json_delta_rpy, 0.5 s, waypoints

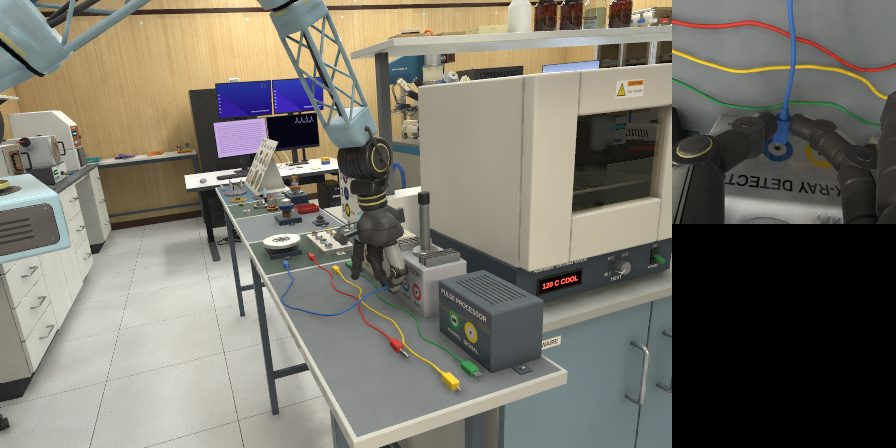R 735 -169 914, 13 -4 -99, 22 98 -1, 8, tips 0 -18 175, 30 102 174, 0 13 177, -30 95 176. Camera 99 -828 1308, 59 76 -27, 78 -62 -8

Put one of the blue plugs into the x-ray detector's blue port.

{"arm": {"position": {"x": 5.9, "y": -2.0, "z": -0.3}, "rotation": {"roll": 0.0, "pitch": 0.0, "yaw": 0.5}, "grip": 0.00, "thumb": {"thumb_x": 0.0, "thumb_y": 30.6, "thumb_z": -16.5}, "index": {"index_x": 0.0, "index_y": 6.6, "index_z": -4.9}, "middle": {"middle_x": 0.0, "middle_y": -45.3, "middle_z": -29.7}, "ring": {"ring_x": 0.0, "ring_y": -0.4, "ring_z": 0.2}}}
